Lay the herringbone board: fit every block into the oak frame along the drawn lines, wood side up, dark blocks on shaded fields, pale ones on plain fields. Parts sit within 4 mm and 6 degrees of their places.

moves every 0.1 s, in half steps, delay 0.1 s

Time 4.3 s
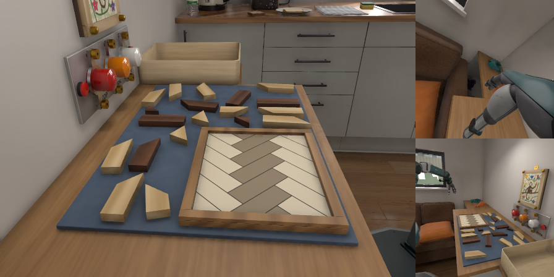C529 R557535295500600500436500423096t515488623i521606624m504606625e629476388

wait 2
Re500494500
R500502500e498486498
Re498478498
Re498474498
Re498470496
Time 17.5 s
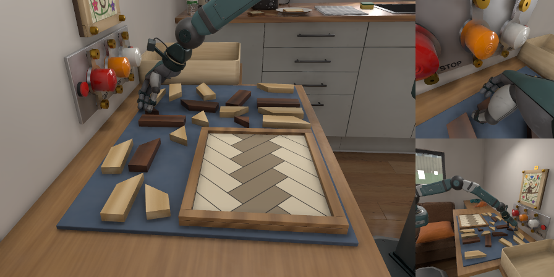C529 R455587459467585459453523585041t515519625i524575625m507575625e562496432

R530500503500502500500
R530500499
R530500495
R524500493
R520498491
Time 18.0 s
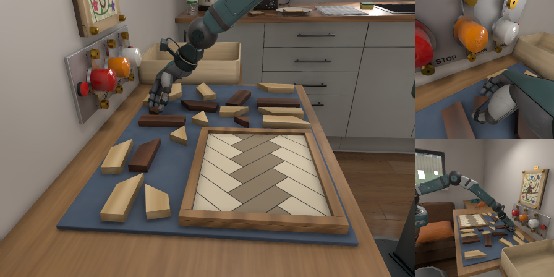C529 R462587459467585459453523586041t515519625i524575625m507575625e565489432

hold
R504496498
R500492502
R498482502
R498476502504494498500
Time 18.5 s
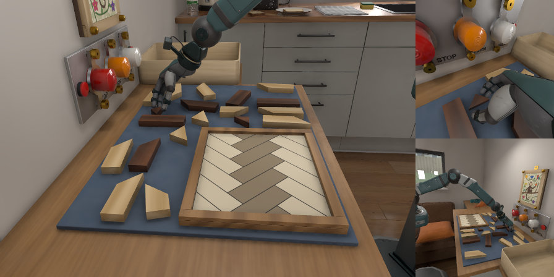C529 R463585458467585459453523586041t515519624i524575625m507575625e567486432

R496472500510486498500
R494474496520470495500
R490478494530456493500
R490486492534450493500
R490494492534450493500
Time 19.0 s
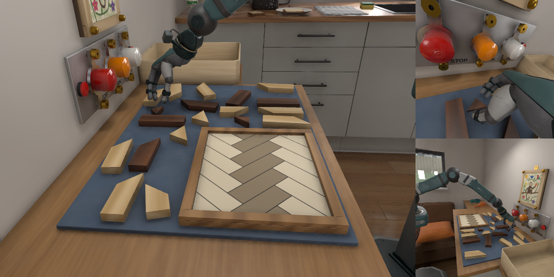C529 R462579458482594470430510571041t515519625i524575625m507575625e567485431

R492498490536448493500
R492502490536448493500
R492506490536450493500
R494512490534452493500
R496520492526464495500
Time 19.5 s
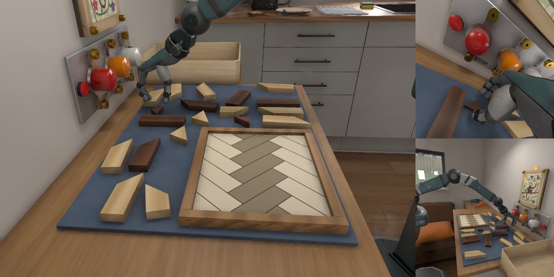C529 R461581457498600500404498529041t515519625i524575625m507575625e565487429

R496522496516478497500
R498514498506490498500
R500506498
R500502498500500500500
R500500500
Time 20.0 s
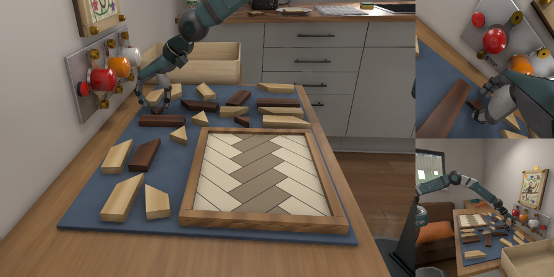C529 R460584457499600505403498523041t515519625i524575625m507575625e564489429

hold
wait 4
R500508504t500506500i500495500m500495500
R500516508500502500500
R500520508t500506500i500495500m500495500
R500516504t500505500i500495500m500495500
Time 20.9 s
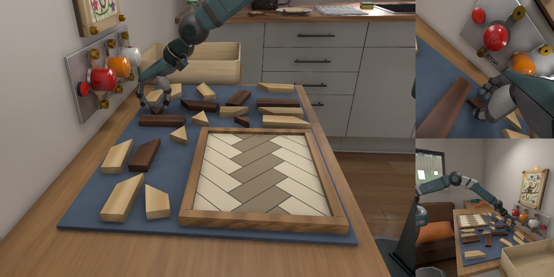C529 R460587458499600505403498524031t515524625i524570625m506570625e563491430

R500508500t500505500i500495500m500495500
Rt500504500i500495500m500495500
R500500500t500505500i500494500m500495500
Rt500504500i500494500m500495500
Rt500500499i500499500m500494500
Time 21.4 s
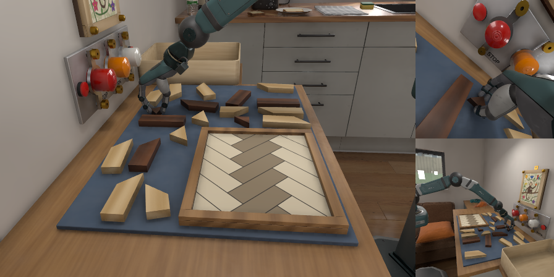C529 R460588458499600505403498524018t515529625i524563626m506563626e563492430

Rt500503499i499498499m500499499
Rt500507498i499497498m500499498
Rt500506499i499498499m500500499
R500496500i500498500
R500490500
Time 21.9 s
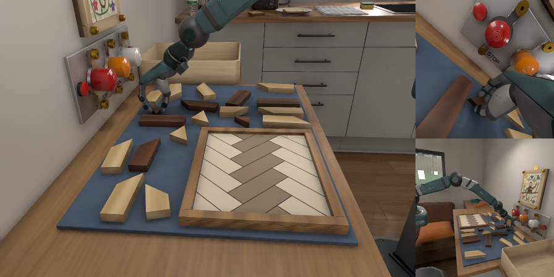C529 R460587458499600505403498524018t515530624i524563626m507563625e563492430

R500478500t501504499m500498499
R502466496498502500500
R513460479490508498500
R528462459482516497500
R545468432472528493500
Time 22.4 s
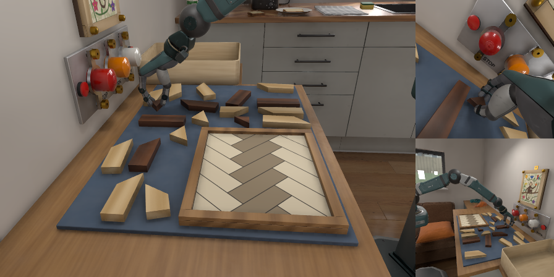C529 R463580453500600498405500530018t515530624i524563626m507563625e566484427

R558478411464536490500
R566486401463540488500i499497499
R570490395463542486500t501505499
R572492393465544483500
R572494393467544481500
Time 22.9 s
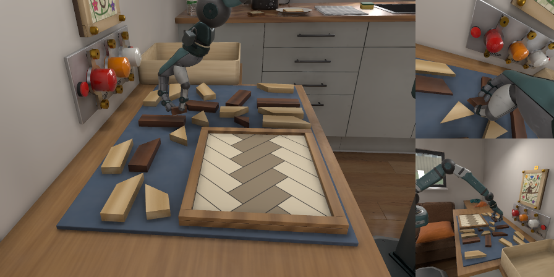C529 R481575426503594466423524558018t515530624i524563626m507563625e575469418

R572498391471544479500
R569500389473542479500
R569500389477542479500
R571502389481542477500
R573504387485540477500
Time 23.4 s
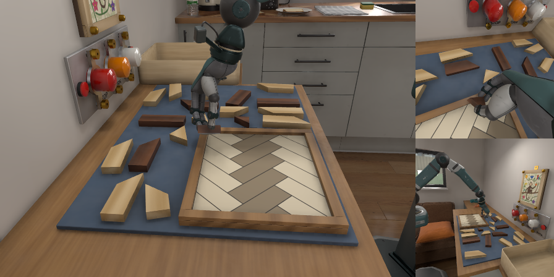C529 R500575397501583444457551574018t515530624i524563626m507563625e583461407

R571506385487538477500
R571508385491538476500
R571508385495536476500
R569512389499532476500
R564516397503530480500
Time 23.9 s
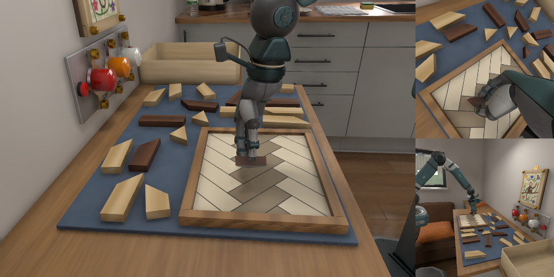C529 R520577365497579439498561579018t515530624i524563626m507563625e588458393

R545522426503522486500
R528522455504512490500
R511514480
hold
R500500500
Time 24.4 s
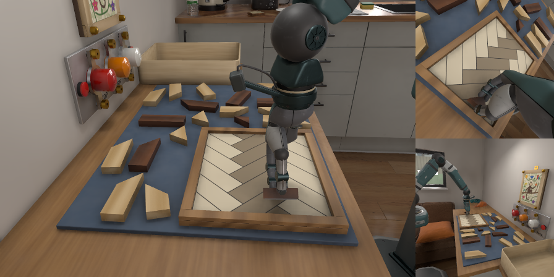C529 R525581356497581441508559580018t515530624i524563626m507563625e588460387

hold
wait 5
R498498500498500506500
R498496500495500512500
R500498502
R500504500
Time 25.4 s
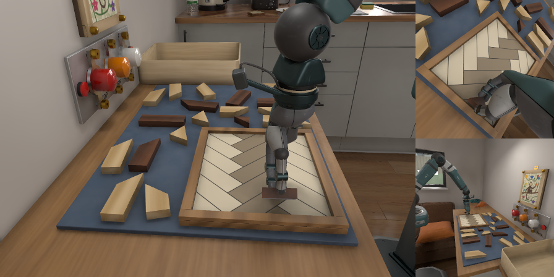C529 R525580356493579439505561579018t515530624i524563626m507563625e589458388

R498512500
R500516500
R500514500
R500510500t500505499i500496499
R500506500
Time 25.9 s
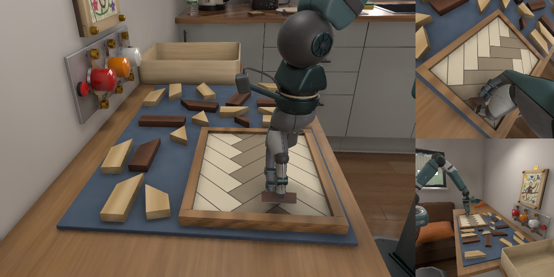C529 R525583356493579439505561579018t515530624i524563626m507563625e588460387

hold
hold
hold
R500494500t500503500i499499500m500499500
R500490500t501500500i500501500m500499500
R500490500t500498500i500502500m500502500
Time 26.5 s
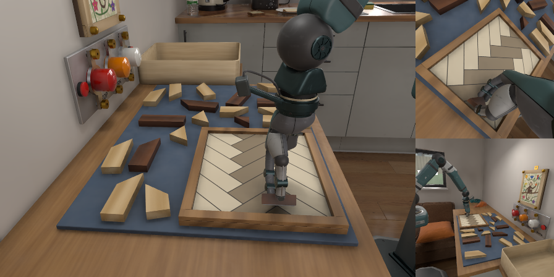C529 R525583356492579439505561579019t515529625i524563626m507563625e588460387

R500494500t500496500i500504500m500504500
Rt500492500i500510500m500509500
Ri500508500
Rt500496500
Ri499501500
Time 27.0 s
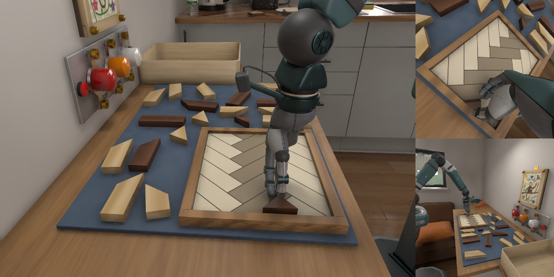C529 R525582356492579439505561579035t515522625i525572626m507571625e588459387

hold
hold
hold
R504502492500498500500
R505504484500496500500
R501504482
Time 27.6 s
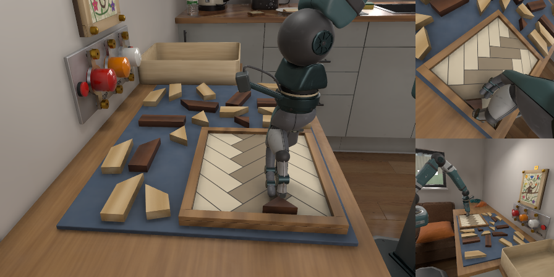C529 R526582354493579439504561579036t515521625i524572626m507572625e588459386

R497500486500498500500
R496500490
R498500492500498500500
R498500496
R500498500
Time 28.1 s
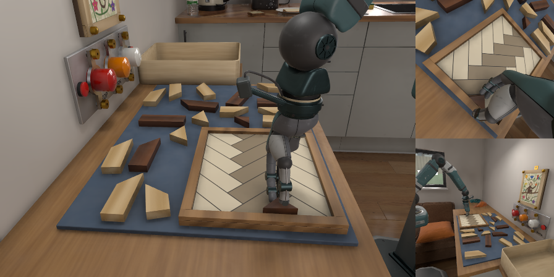C529 R525583352494579439502561579036t515521625i524572626m507572625e588460385

R500494502
R500488504
R500484504
R500480502
R500478500
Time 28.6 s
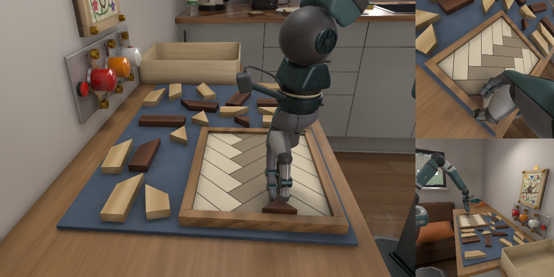C529 R525580352494579439502561579036t515521625i524572626m507572625e590459386

R500480500
R500488500
hold
hold
hold
R492490510498496504500t500495500i500504500m500505500
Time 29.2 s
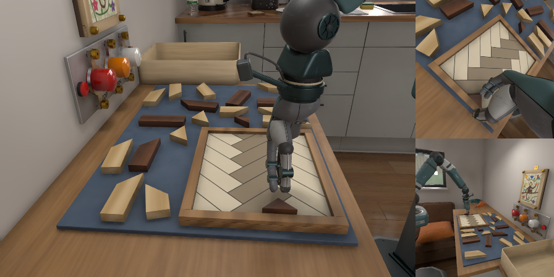C529 R525576352494579439502561579036t515521625i524572626m507572625e591458387

R483480527496488510500
R466480553497472520500
R451488578499460530500
R440494593504452536500
R438496597512450540500
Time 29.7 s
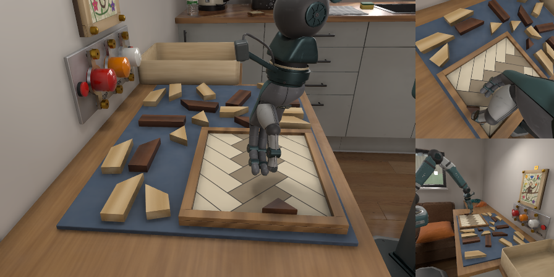C529 R515573367496577437468559574045t515517625i524576626m507577625e592455395

R438500597518448541500
R440502595524450539500
R442504593530452539500
R444506590534454537500
R446508588537456534500
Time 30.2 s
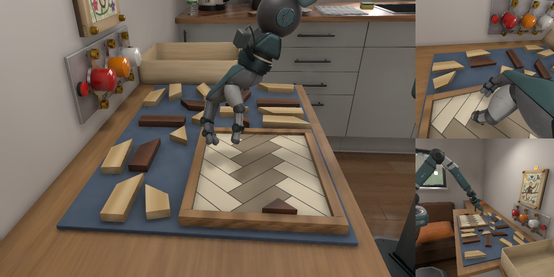C529 R499573392493588454422524558045t515517625i524576626m507577625e588457405

R447510584541458534500
R449510580545460532500
R451514578547464530500
R453518574549466528500
R457524568547470524500
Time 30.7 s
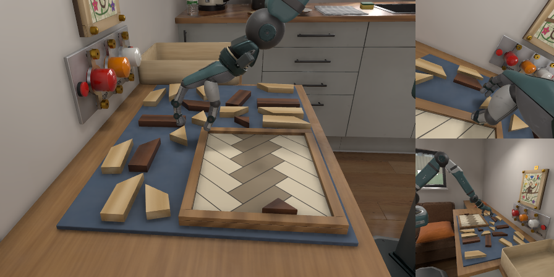C529 R485577414477597488405481526045t515517625i524576626m507577625e580463412

R470526549537480516500
R483524531522488511500
R493514514510496506500
R498506506
hold
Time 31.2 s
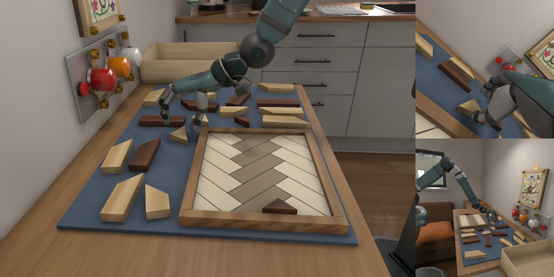C529 R480582422469595503406469511045t515517625i524576626m507577625e575469414

R500500500500500500500
R500500500
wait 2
R500508492500498500500t500496500i500504500m500503500
R499518482500496500500
R499526480m500503500
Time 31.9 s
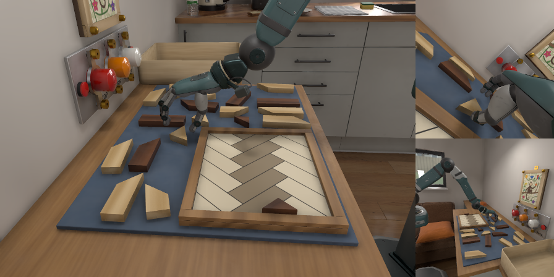C529 R480584420469595503405469510050t515514625i524579626m507579625e574470414

R497524484500498500500
R490514488500498500500
R484506491500498500500
R486500495
R496496498
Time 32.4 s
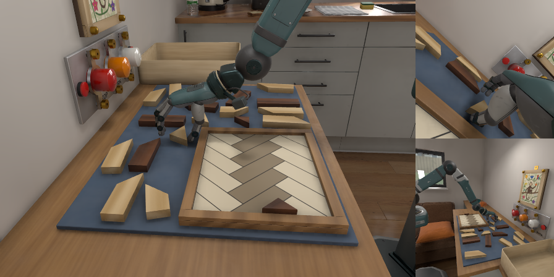C529 R477587417469595503405469508053t515513625i524580626m507581625e571473413

R502488500
R504482500
R502480502504498494500
R498482506507494486500
R497488512511490472500
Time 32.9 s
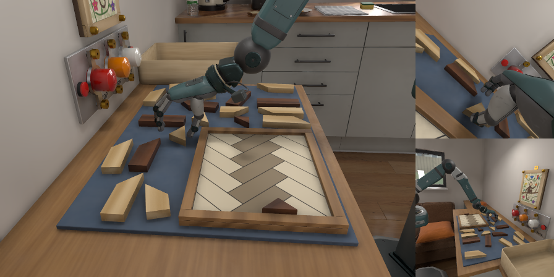C529 R478583418476597505403476505053t515513625i524580626m507581625e573470413

R495494516514486461500
R497500516513486465500
R498508510507490478500
R500506504504496490500
R500502502
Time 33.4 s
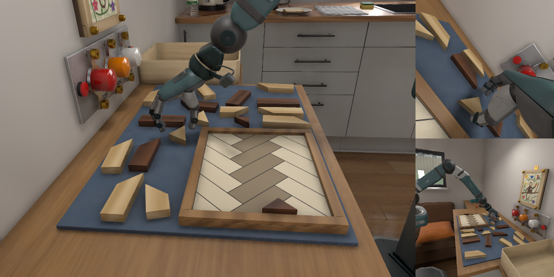C529 R478584421497599512400498495053t515513625i524580626m507581625e572472413

hold
hold
hold
R498500494496504506500t500504500i500498500m500499500
R494498488495506516500t501507499i500497499m500497499
R489494478491510528500t500503500i500499500m500499500
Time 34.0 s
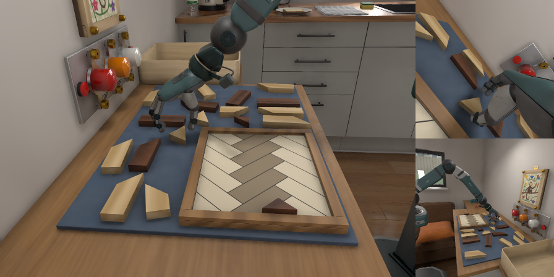C529 R477583420492599510400492498048t515516625i524579626m507580625e573471413

R489492472486512537500t500505499i500497499m500497499
R491494476487510533500t500501500i500499500m500499500
R493496484491506522500t500504500i500497500m500498500
R496498492494504510500t500498500i500500501
Rt500497500
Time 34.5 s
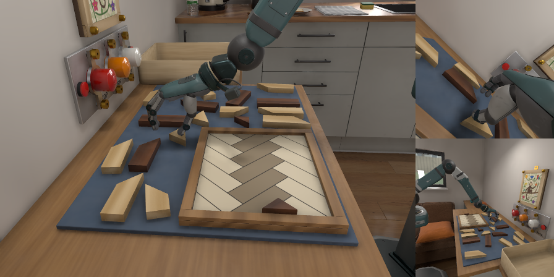C529 R474582415470595502405470507042t515520624i524576625m507577625e572471411

Ri500501500
hold
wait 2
R504496500t500496500i500504500m500504500
R510494500
R522506497500500502500
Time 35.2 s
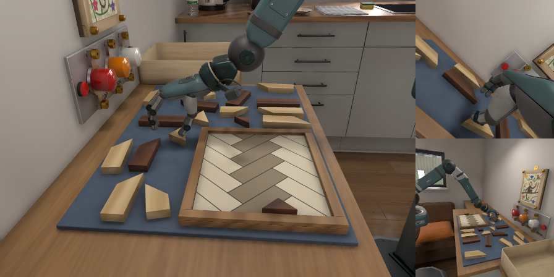C529 R475581415470595502405470507050t515514624i524580626m507580625e573471411

R528522497
R520530499
R508528500
R494516496502498500500
R484506495
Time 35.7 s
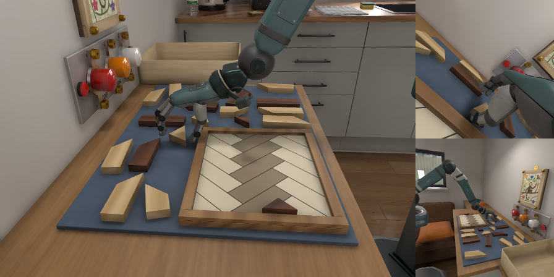C529 R478587414469595502405469506053t515513624i524581626m507581625e571473411

R488500497
R496496498
R502488500
R504482502
R502480506502500494500
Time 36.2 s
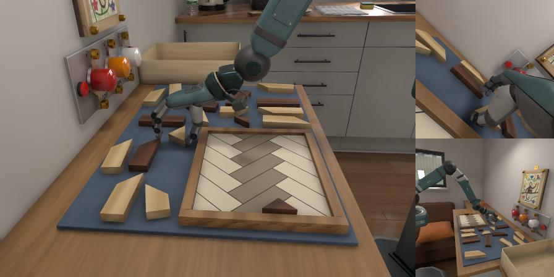C529 R477585414469595502405469506053t515513624i524581626m507581625e572472411

R499482512503498486500
R497488524507496472500
R495492532508494462500
R497500530507494466500
R499508520505496476500
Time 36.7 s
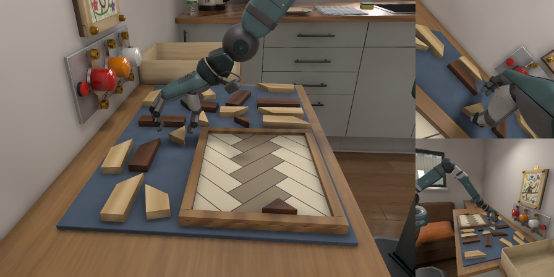C529 R477582419490599507401490502053t515513624i524581626m507581625e573471413

R500508510
R500504504
R500500502500500500500
hold
hold
R500510500504496500500t500506500i500495500m500495500
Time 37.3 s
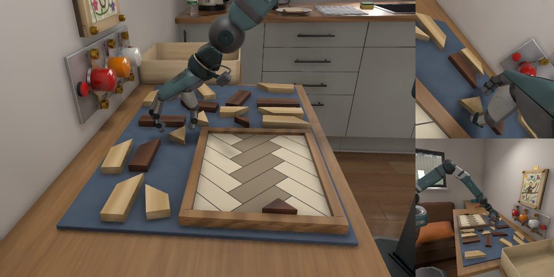C529 R478584421498600508400498500053t515513624i524581626m507581625e572472414

R502518498506490500500
R502520498506492500500i500495500
R502518500t500504500i500495500m500496500
Rt500503500i500495500m500496500
Rt500503500i500494500m500496500
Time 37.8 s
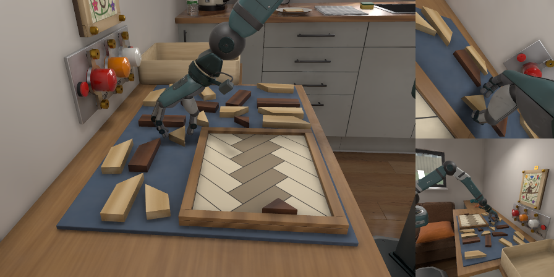C529 R478588421498599512400498495040t515519624i524574626m507575625e570474414

Rt500503500i500494500m500496500
Rt500504500i500494500m500496500
Ri500494500m500496500
Rt500499500i500499500m500496500
Rt500502500i500498499m499500500
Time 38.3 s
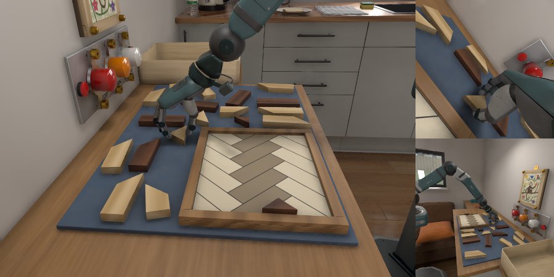C529 R478588421498599511400498495032t515521624i524567626m507568625e571474414

Rt500506499i500497499m500499500
R500498500m500500499
R500492498m500499499
R502478492500498500500t501505499i499496499m500498499
R503468480500496496500
R510460450501488488500
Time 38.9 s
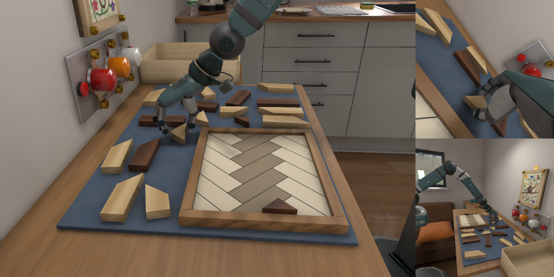C529 R478584419498599511400499494030t515523624i524566625m506569625e572472413

R515456417503478482500
R519462391505472478500t501505499
R523472381505470474500
R523482375505468474500
R523490373507468474500
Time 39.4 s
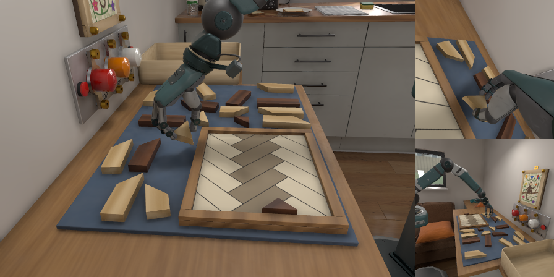C529 R484576396513598517405517473030t515523624i524566625m506569625e575468401

R523496371507466474500
R525502371509466474500
R525508377509468476500
R521514389507472480500
R517520421505480486500
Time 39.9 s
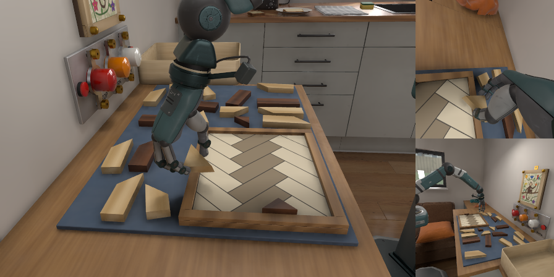C529 R491576361529590532426542447030t515523624i524566625m506569625e571477386

R510522456504488492500
R503514482
R502506494
R500500498
hold
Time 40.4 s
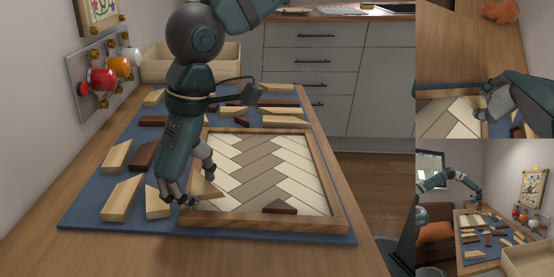C529 R492579355530589535431546444030t515523624i524566625m506569625e569481383

hold
hold
hold
R504498502497498512500
R506496502493494524500
R514494503490490540500
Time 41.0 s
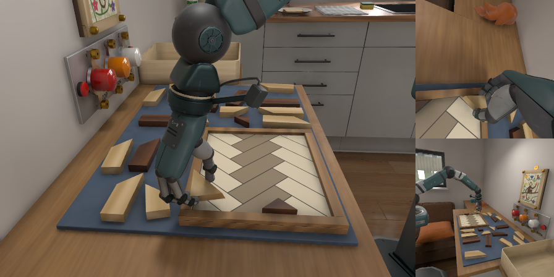C529 R492579355522592533428538442030t515523624i524566625m506569625e572477383

R516496505486488551500
R516494505488490547500
R510496504491492534500
R504502502497496518500
R500504500
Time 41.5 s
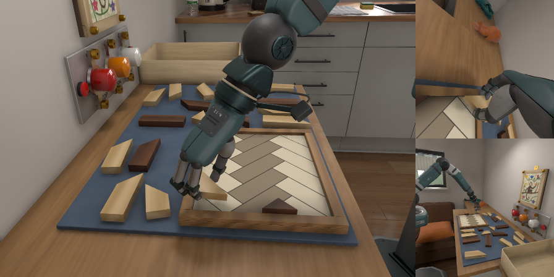C529 R494579356487596525425507434030t515523624i524566625m506569625e581465386

R498510500
R500516500
R500518500
R500516500
R500514500
